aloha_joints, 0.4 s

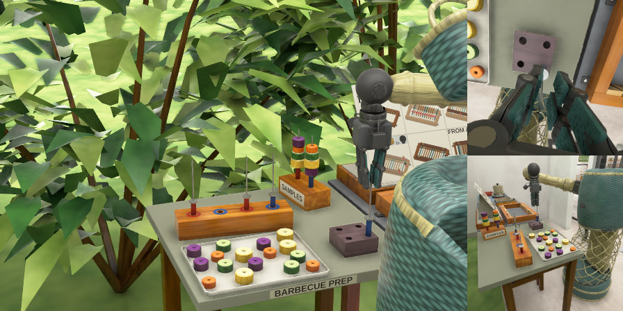R joints 105 43 92 120 106 96 -95, 595 -92 189, -1 0 -100, -13 -99 0, 17. Torso joints 568. Camera -918 760 891, 89 -30 -35, -32 -95 -1
[1.839, 0.750, 1.611, 2.089, 1.858, 1.668, -1.657, 0.15, 0.568]

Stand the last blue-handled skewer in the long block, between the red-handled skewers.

[1.839, 0.751, 1.610, 2.089, 1.857, 1.667, -1.657, 0.01, 0.568]
